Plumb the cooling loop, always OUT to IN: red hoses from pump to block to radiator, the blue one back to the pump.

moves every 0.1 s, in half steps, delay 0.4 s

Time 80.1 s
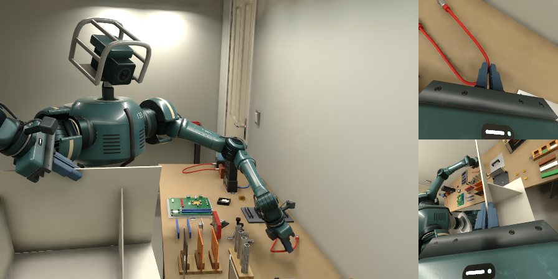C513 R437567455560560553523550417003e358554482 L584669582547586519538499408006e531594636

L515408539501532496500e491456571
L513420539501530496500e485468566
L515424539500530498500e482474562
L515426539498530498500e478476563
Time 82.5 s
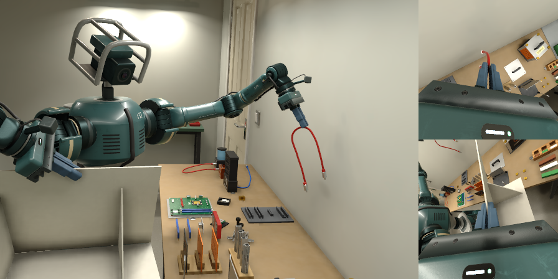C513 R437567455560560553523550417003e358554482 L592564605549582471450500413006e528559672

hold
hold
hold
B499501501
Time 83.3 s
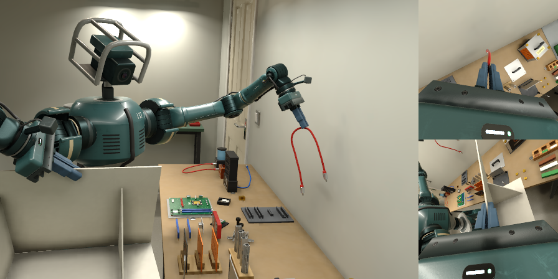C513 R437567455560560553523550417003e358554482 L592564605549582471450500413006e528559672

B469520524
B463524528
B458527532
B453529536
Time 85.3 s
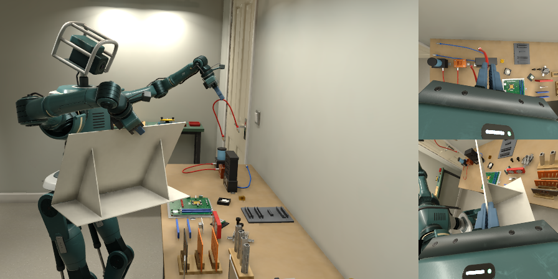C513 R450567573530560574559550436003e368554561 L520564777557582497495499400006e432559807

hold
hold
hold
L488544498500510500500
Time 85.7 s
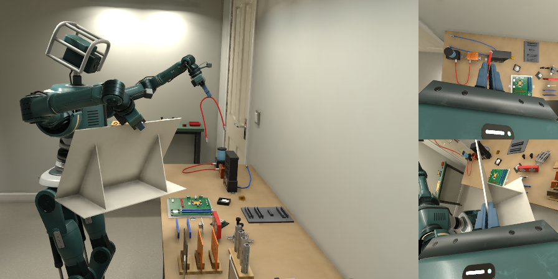C513 R448567587525560576562550440003e367554570 L505564795557582500501499400006e416559820

L474588497500518500500
L468604498498522500500
L469604494498522500500
L469604490500522500500
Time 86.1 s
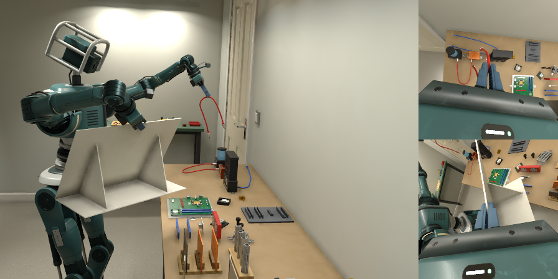C513 R448568588525560576562550440003e366554571 L504564796557582501501500400006e415559821

L469602492500522500500
L471600492500522502500
L475600491500518502500
L478596490500510502500
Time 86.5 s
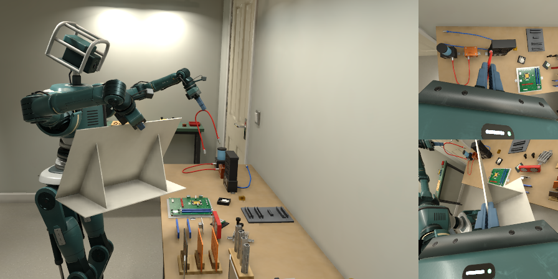C513 R448567588525560576562550440003e366554571 L498585795557582492487500401006e404567828

L480588488
L482584486501500504500
L485584485
L477586479501500504500
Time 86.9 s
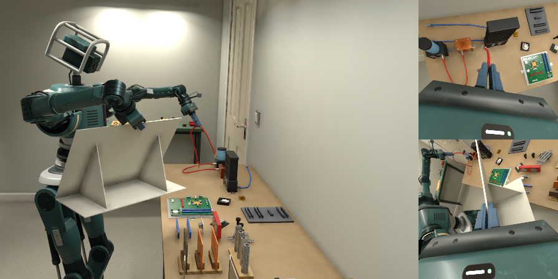C513 R448567588525560576562550440003e366554571 L492607794555582484472500404006e395572832

L471586472501500504500
L462584464501500506500
L455584457502500509500e517510495
L450584452502500509500e524510490
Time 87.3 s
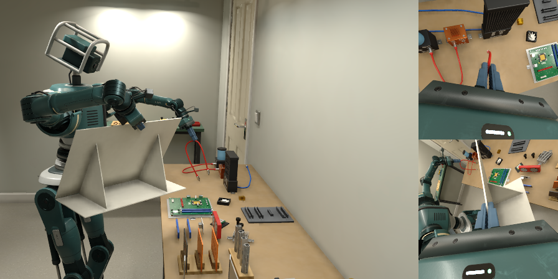C513 R448567588525560576562550440003e366554571 L489626790552584484470500405006e394574833

L450584452502500509500
L450584454502500511500
L452584454502500511500
L455580459503500507500
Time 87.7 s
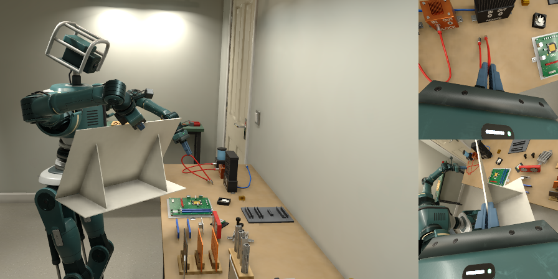C513 R448567588525560576562550440003e366554571 L481645783548586485470500405006e396576832

L460574462503500505500
L465564469
L472556474500498502524
L485536485
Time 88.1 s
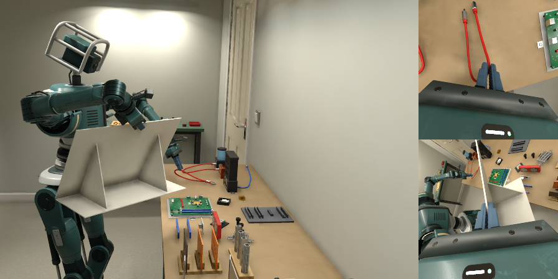C513 R448567588525560576562550440003e366554571 L470664772542590487470500405006e402581829

hold
hold
hold
hold
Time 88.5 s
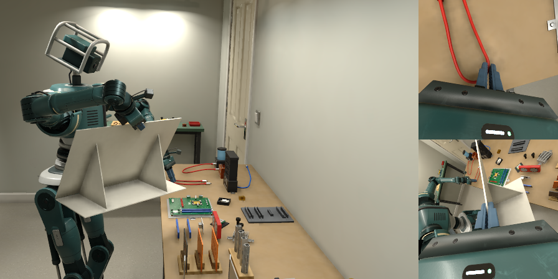C513 R448567588525560576562550440003e366554571 L463678765540591488470500404009e407589825

L500492502500502500510
L503458505
L509426508500498500500
L519436518500488498500
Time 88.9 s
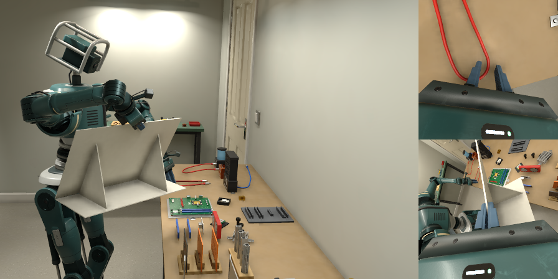C513 R448567588525560576562550440003e366554571 L462680765540591488471500404030e408590824

L530464526501478494500
L537486531501470492500
L538494534500468492500e509498496
L540498536500466492500
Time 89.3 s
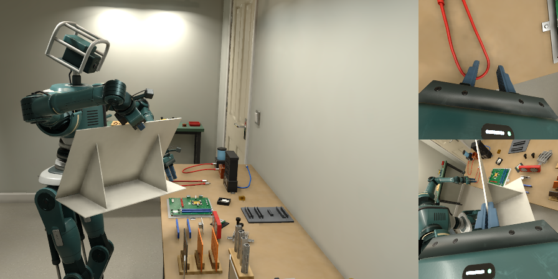C513 R448567588525560576562550440003e366554571 L463672765540591488471500404040e405586827

L542500538501466492500
L542502538501468492500
L544502539501468492500
L541502540501466492500
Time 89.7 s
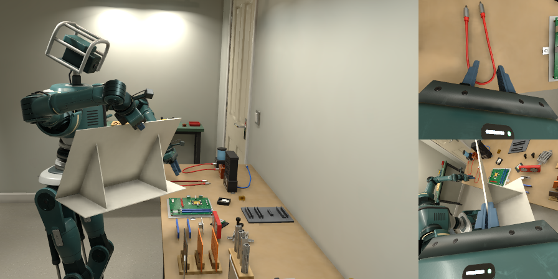C513 R448568588525560576562550440003e366554571 L470666772546589497490501400040e405584827

L542502538502466490500
L541502540502468490500
L538500536500470492500
L522498523501480496500
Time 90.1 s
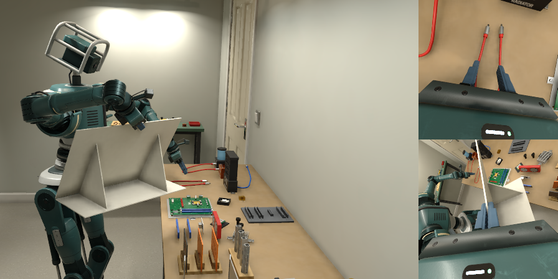C513 R448567588525560576562550440003e366554571 L479666780550586509515502401040e408586825

L507500507
hold
hold
hold
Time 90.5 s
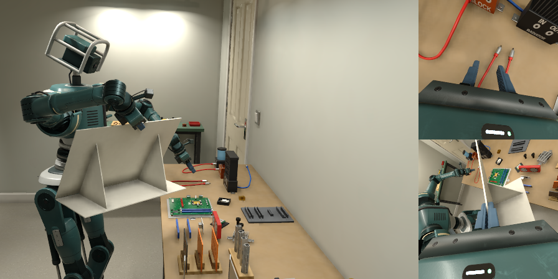C513 R448567588525560576562550440003e366554571 L488667789552582522539500408040e411589823

L500500500
L509504498500508500495
L521512496498520500500
L528518493498530500495
L530520491500532498500e507498495
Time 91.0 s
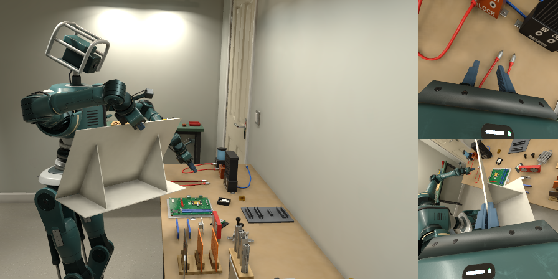C513 R448567588525560576562550440003e366554571 L489667790552582525542501409040e412589822

L530520491500532498500
L530520491498532500500
L530528493498528500500
L533538496500516500500
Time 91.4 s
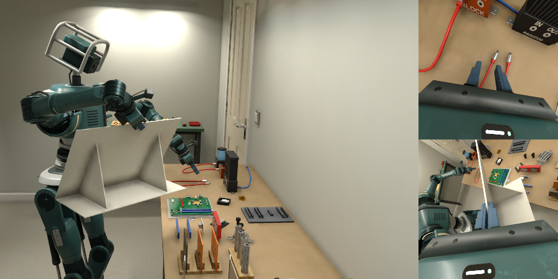C513 R448567588525560576562550440003e366554571 L494669789555582515527500404030e412589822

L527544497500508500497
L516536499
L506522501
hold
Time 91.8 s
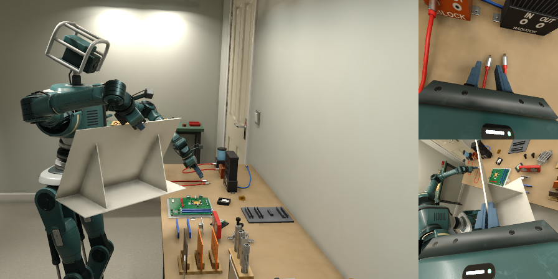C513 R448567588525560576562550440003e366554571 L501675787558582503506500400030e415590820

hold
hold
hold
hold
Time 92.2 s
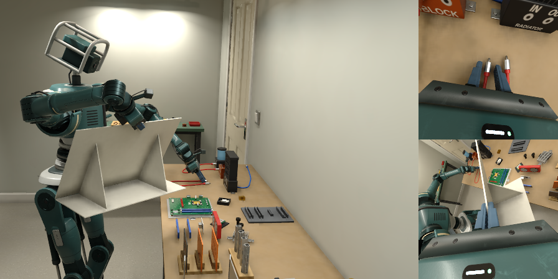C513 R447567588525560576563550440003e366554571 L504681787558582502504500400027e418594815

hold
L502510502500500500472
hold
L501508496
L501508494498500502500
hold
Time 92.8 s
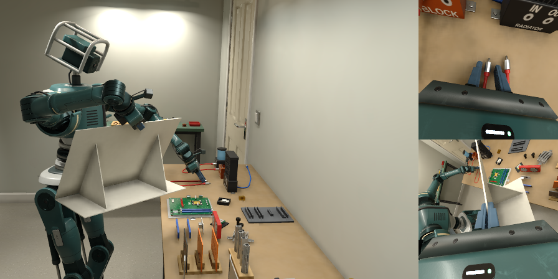C513 R447567588525560576562550440003e366554571 L504681787558582502504500400027e418594815

hold
L505496507
L515472527500496502500
L529460552500492500500
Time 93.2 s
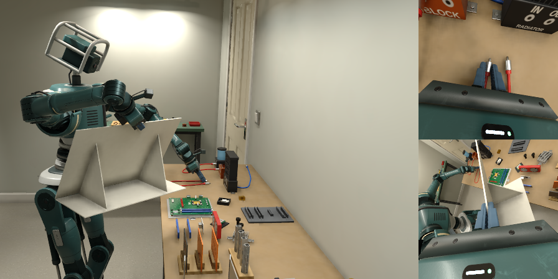C513 R448567588525560576562550440003e366554571 L504681787558581503504500400013e418594816

L538470568500490500500e508480500
L543486575500488500500e518488489
L545490574502488500500
L534492559502490500500
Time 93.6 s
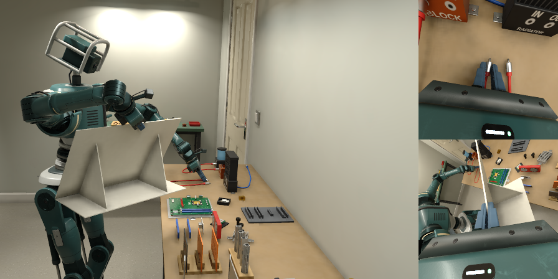C513 R448568588525560576562550440003e366554571 L506678790557582503505500400013e418593816

L517494528
hold
L500500500
hold
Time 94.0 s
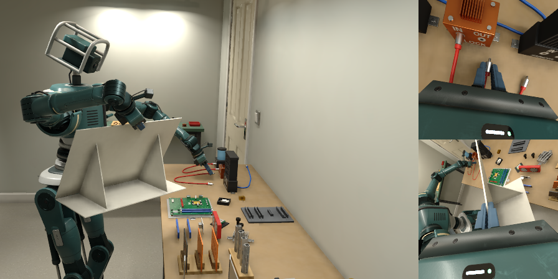C513 R448567588525560576562550440003e366554571 L514674805557582508514500401013e421590815

hold
hold
L498500502
hold
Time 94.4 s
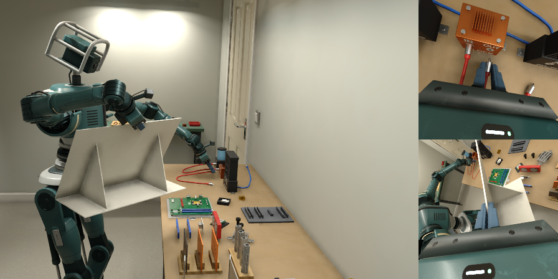C513 R448567588525560576562550440003e366554571 L516673809557582509516500401013e422590814

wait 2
L511500504
L523500508498500500500
L523500506
L518498503
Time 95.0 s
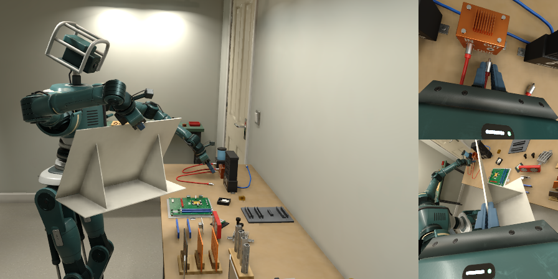C513 R448567588525560576562550440003e366554571 L516673809557582509516500401013e422590814

L516498503500500498500
L514498503
L516498503501500496500
L522498504503500494500
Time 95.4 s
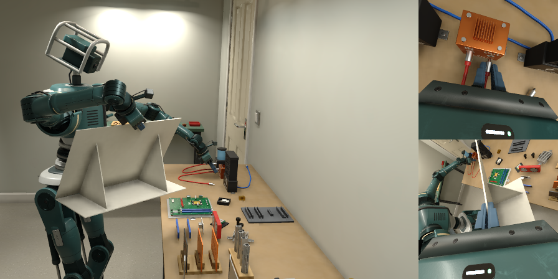C513 R448567588525560576562550440003e366554571 L520673811557582509516499401013e424591811

L524498504517500497500
L526498505527500497500
L526498505505500495500
L524498504477500492500
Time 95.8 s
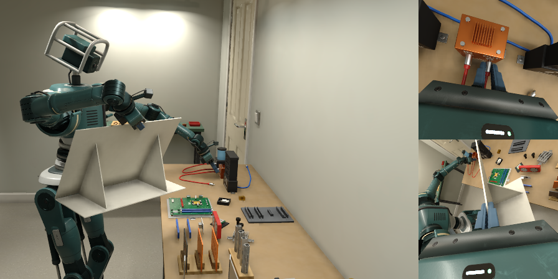C513 R447567588525560576563550440003e366554571 L521673811557582509515500401013e425592809

L524498504464498487500
L526498505468498488500
L526498505495498493500
L526498505523498496500
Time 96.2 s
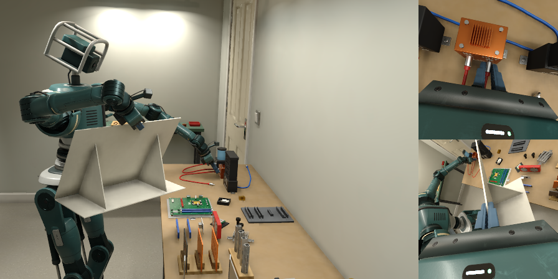C513 R447567588525560576563550440003e366554571 L522673811555582513515506401013e427592807

L526498505537500497500
L526496505533500498500
L524496504505500495500
L524496502478500490500
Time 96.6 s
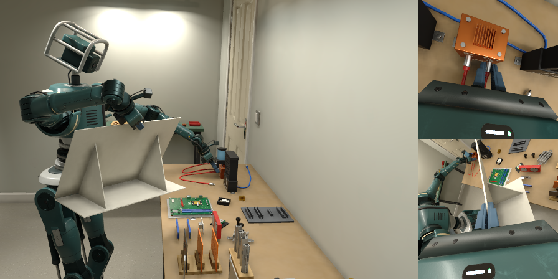C513 R447567588525560576563550440003e366554571 L522673811557582504515494401013e425594809

L524496502466500487500
L524496502468498488500
L524496502494498491500
L524496504519498495500
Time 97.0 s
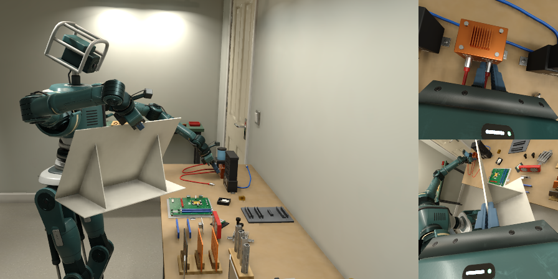C513 R447567588525560576563550440003e366554571 L523673811556582514515506401013e428592807

L524496504521498496500
hold
hold
L522496504499500494500
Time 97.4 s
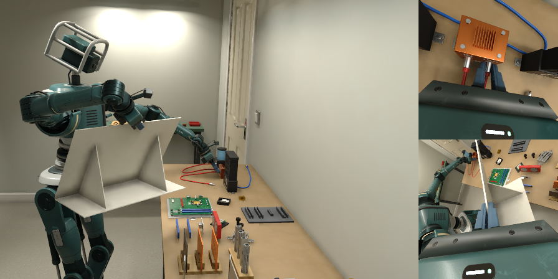C513 R447567588525560576563550440003e366554571 L523673811558582504515494401013e425594808

hold
hold
L512498500501500496500
L503498496500500500513
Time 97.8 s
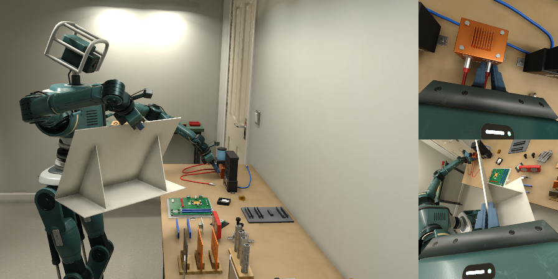C513 R447567588525560576563550440003e366554571 L523673811557582509516500401013e427592807

L501500496
L498502498
hold
L496494499500500500514
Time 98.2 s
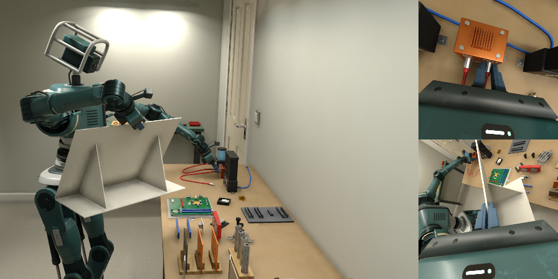C513 R448567588525560576562550440003e366554571 L523673811556582509516500401013e427592807

L479462492500502500500
L461432480500506500500e465442554
L458444466500518500500
L463478450500530500500
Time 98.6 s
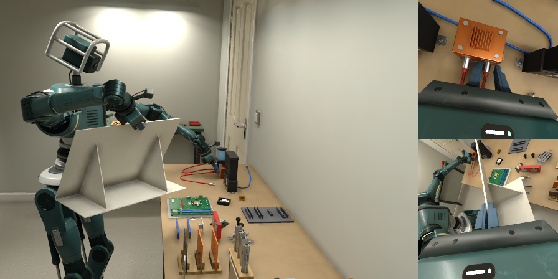C513 R448567588525560576562550440003e366554571 L523673810557582509516500401031e427592808

L468502441500538500500
L470508435500540500500
L466510433498540500500
L466510434498538500500
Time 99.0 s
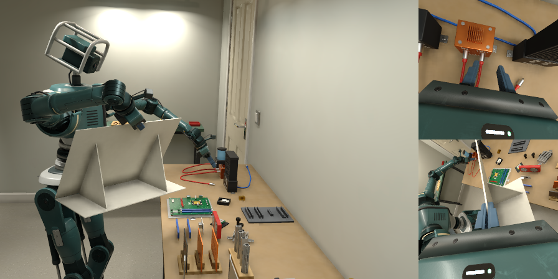C513 R447567588525560576562550440003e366554571 L516663805557582504506500400040e421584816

L466510433500538500500
L469508437500536502500
L481504462500522502500
L492502486498508500500
